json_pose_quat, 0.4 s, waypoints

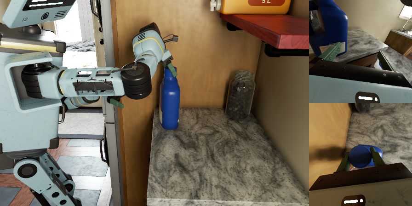R 576 -226 267, 50 -8 -86, -15 -99 0, 57. L 386 -169 139, 41 -90 -12, -91 -41 -4, 110. Camera -17 -1119 618, 44 79 -43, 87 -49 0
{"right": {"position": [0.576, -0.226, 0.267], "rotation": [0.020, 0.963, -0.072, 0.260], "gripper": 0.057}, "left": {"position": [0.386, -0.169, 0.139], "rotation": [0.347, 0.620, -0.419, 0.566], "gripper": 0.110}}

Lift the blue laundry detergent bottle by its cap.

{"right": {"position": [0.576, -0.224, 0.271], "gripper": 0.047}, "left": {"position": [0.386, -0.169, 0.138]}}
